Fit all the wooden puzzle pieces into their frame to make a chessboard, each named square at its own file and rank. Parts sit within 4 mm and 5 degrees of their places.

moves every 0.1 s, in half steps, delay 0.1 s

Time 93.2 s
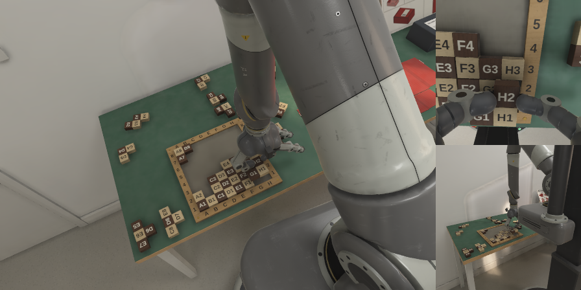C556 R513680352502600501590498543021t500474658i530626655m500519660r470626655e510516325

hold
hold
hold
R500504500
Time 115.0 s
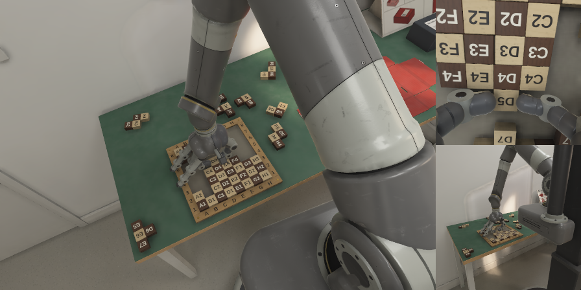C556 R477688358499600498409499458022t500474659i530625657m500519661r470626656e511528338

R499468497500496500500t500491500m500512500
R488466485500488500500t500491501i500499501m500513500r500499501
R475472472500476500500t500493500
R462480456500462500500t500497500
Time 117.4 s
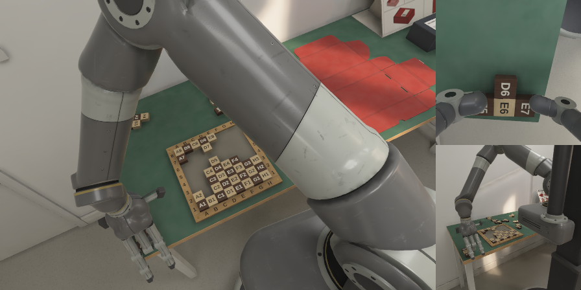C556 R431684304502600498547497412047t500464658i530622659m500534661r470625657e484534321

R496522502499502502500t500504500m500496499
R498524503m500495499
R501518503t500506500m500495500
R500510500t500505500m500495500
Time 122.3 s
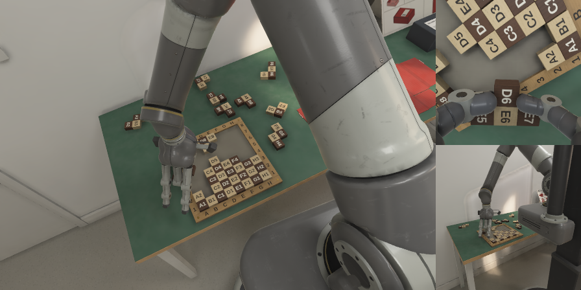C556 R461676348499600501476501403021t500475658i530626656m500519661r470617664e511522333

R553514573501536498500
R543516562501530498500
R531514544502528501500
R518508524502548501500
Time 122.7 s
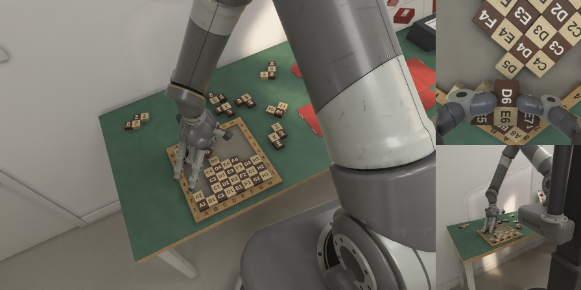C556 R472678363499600502452501412021t500475658i530626656m500519661r470617664e517524338

R504502505500572500500
R497500501500584500500
R500500500501586503500
R502498501501586503500
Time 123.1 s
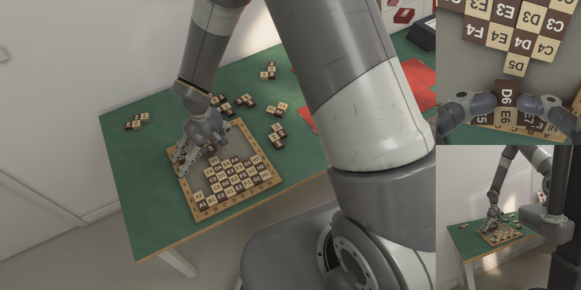C556 R474680366499600502415501447021t500475658i530626656m500519661r470617664e514525337

R500498500499584502500
R498500499499584502500
R500500500499584502500
R503498499499584502500
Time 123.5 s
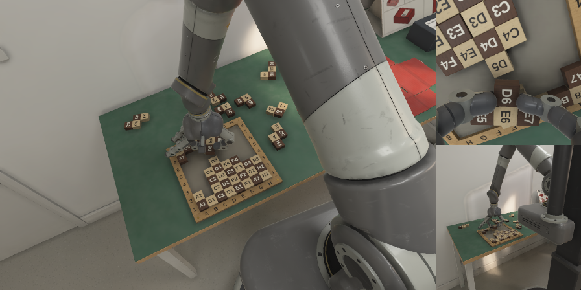C556 R474680367499600502401499512021t500475658i530626656m500519661r470617664e508523332

R500498500501584503500
R500500500501584503500
R500502500499580502500
R501506498499562502500
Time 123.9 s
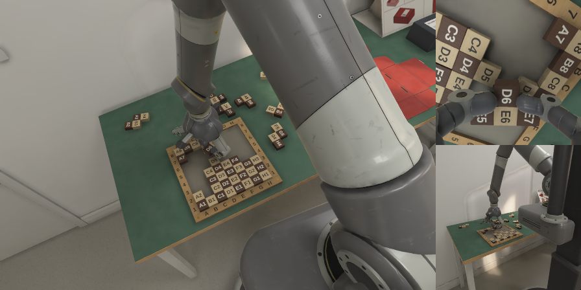C556 R474679367499600503429497571021t500475658i530626656m500519661r470617664e503523328

R500510500500538500500
R500506500500518500500
hold
hold
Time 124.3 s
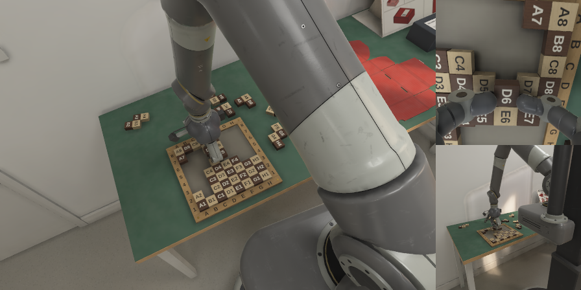C556 R474681367499600502457498590021t500475658i530626656m500519661r470617664e499524327

R502500501
R502506501
R503510499501500498500
R503510499
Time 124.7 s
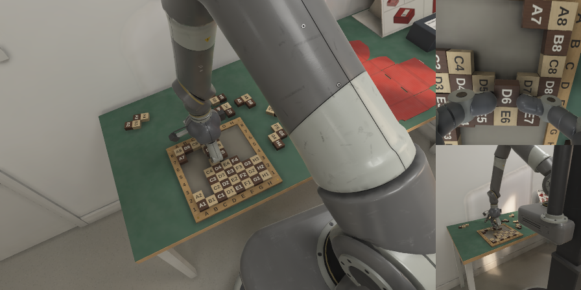C556 R474682367499600502457497590021t500475658i530626656m500519661r470617664e499524327

R500510500
R500510500
R500510500
R500510500
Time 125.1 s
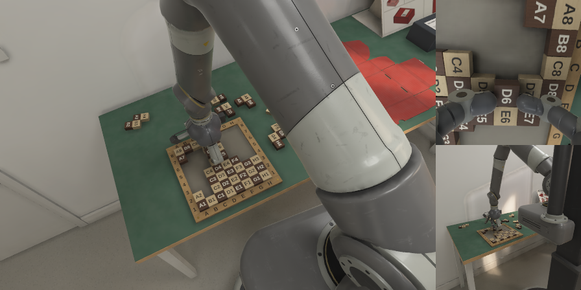C556 R474684367500600503457497590021t500475658i530626656m500519661r470617664e498526328

R500508500
R500506500
hold
hold
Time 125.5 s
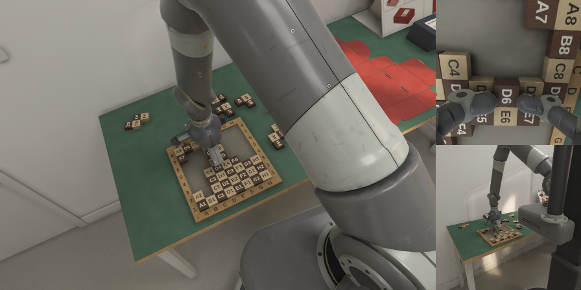C556 R474686367500600503457497590021t500475658i530626656m500519661r470617664e497528328

R501500498
hold
R500500500
hold
R500500500t500505497m500491496r500504496
R500502500t500502499m500497499r500502499
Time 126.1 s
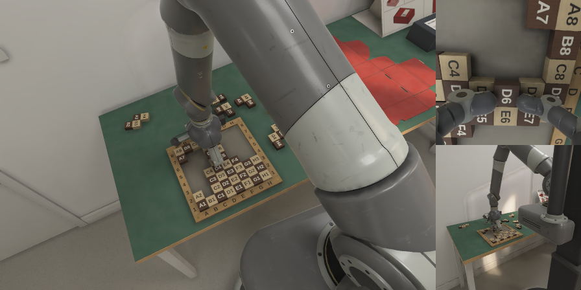C556 R474686366500600503457497590021t500475658i530626656m500519661r470617664e497528329

Rt500499500m500501500r500501500
Rt500497500m500502500
R500496500t500496500m500504500
R500484500t500492500m500510500r500502498
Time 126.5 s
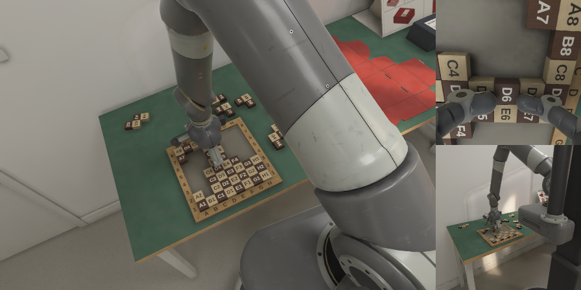C556 R474686366500600503457497590022t500475658i530626656m500520661r470618663e497528329

R503470499500502500500t500489501i500499501m500513499r500505496
R514466500500512500500t500492501r500506495
R528470504500524500500t500495500r500505496
R546482506497536501500r500505495
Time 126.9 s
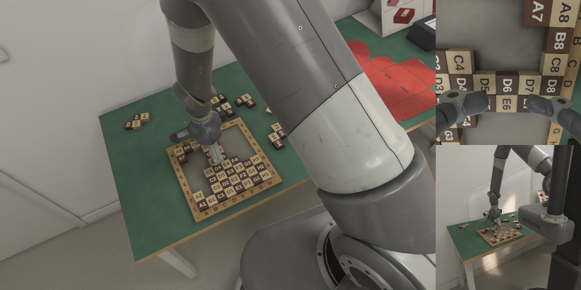C556 R475682366500600503459497591041t500466659i530626656m500530660r470618663e499524326

R558490509499546502500t500500499
R566496509500550500500r500503497
R564498508500550500500r500505496
R564502508500550500500
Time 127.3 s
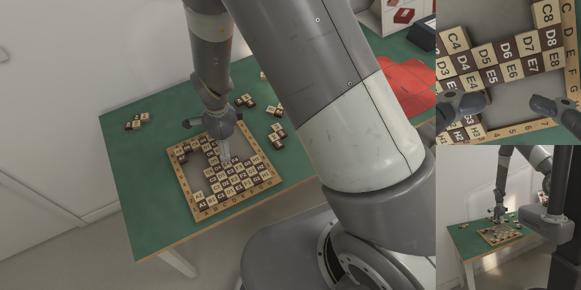C556 R487678368500600503493497600047t500464658i530625656m500534660r470620661e504520326

R564504508500550500500
R567502508500550500500r500501499
R564502508500550500500
R564502508500550500500
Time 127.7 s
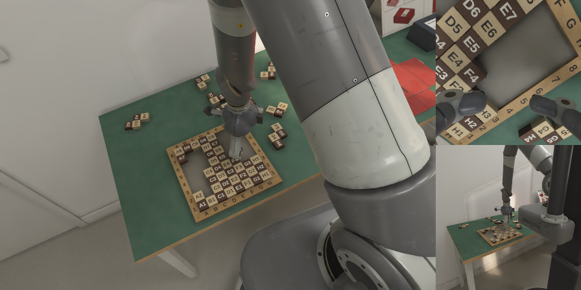C556 R502679370501600503532497595047t500464658i530625656m500534660r470625657e509519328

R563502510500550500500
R564504508500550500500
R562508507500550500500e508508513
R559512508500546500500e508512517
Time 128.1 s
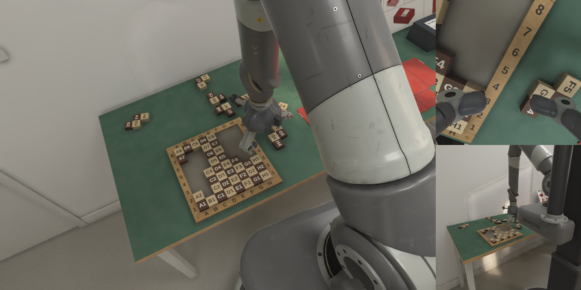C556 R516679372501600502567498575047t500464658i530625656m500534660r470625657e513520331

R553516506501542498500e515514521
R543518507501534498500
R530518505500522500500
R513510502500510500500
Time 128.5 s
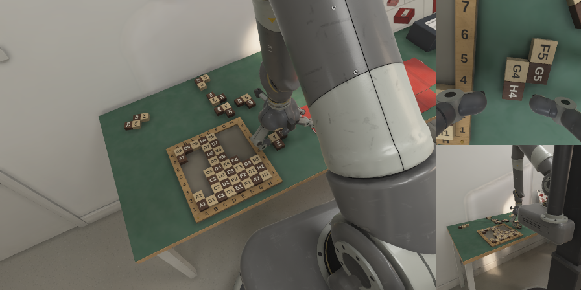C556 R528683374502600502587497549047t500464658i530625656m500534660r470625657e516522336

R503502499
R501500498
hold
R500502500t500503500m500496500
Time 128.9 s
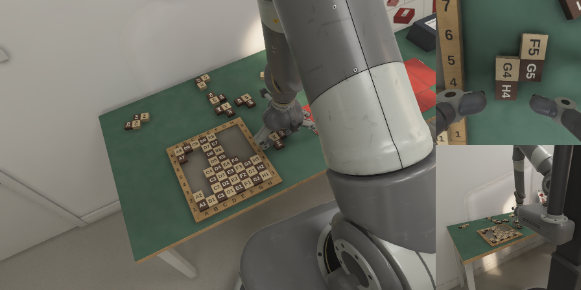C556 R530684374502600502589497545047t500464658i530625656m500534660r470625657e518523337

R497512501498500499500t500504500m500495500
R496522502
R497524501t500506500m500495500
R499518502t500506500m500495500
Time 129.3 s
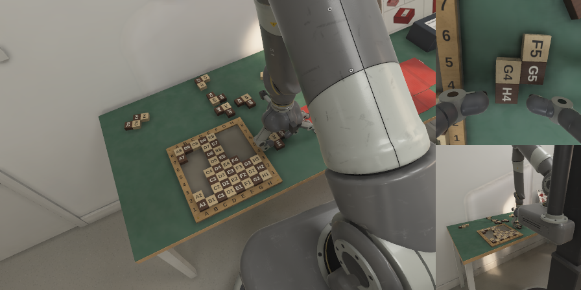C556 R530687374503600501589497545040t500467658i530625656m500530660r470625657e517526339

R500508500
R500502500t500504500m500495500
R500500500500502500500m500496501
Rt500503500m500495501
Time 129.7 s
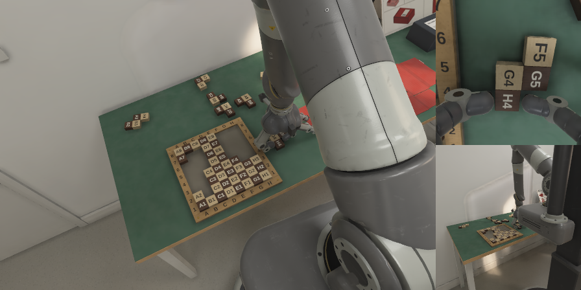C556 R530689374503600501589497545030t500472658i530625656m500525660r470625657e517528341

Rt500503500m500495500
Rt500504500m500495500
Rt500504500m500494500
Rt500501499i500499501m500497499
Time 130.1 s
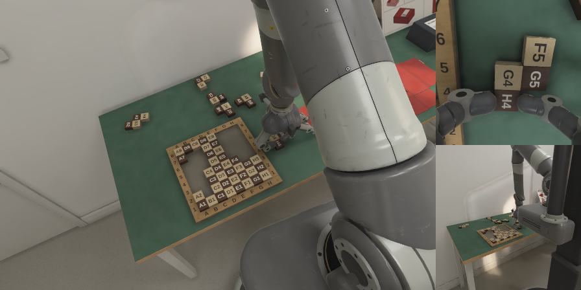C556 R530689374503600501590497544022t500475659i530625656m500520661r470625657e517528341

Rt500502497i500497503m500494496r500497503
Rt500503497i500494505r500494505
Rt500506497i500493506m500491496r500493506
Ri500493506r500493506
